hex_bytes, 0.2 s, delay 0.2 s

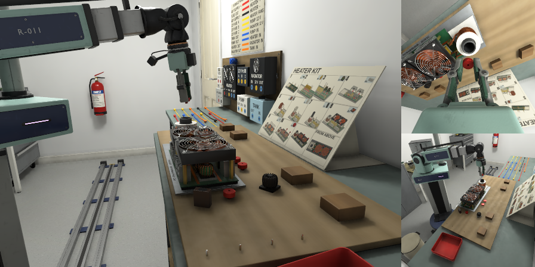R -50 87 857, 10 99 6, 25 -9 96, 23. Base. Camera 276, -1 24 97, 100 3 0

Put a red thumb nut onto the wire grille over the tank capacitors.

88F71B91183B8A0671D9F800800800
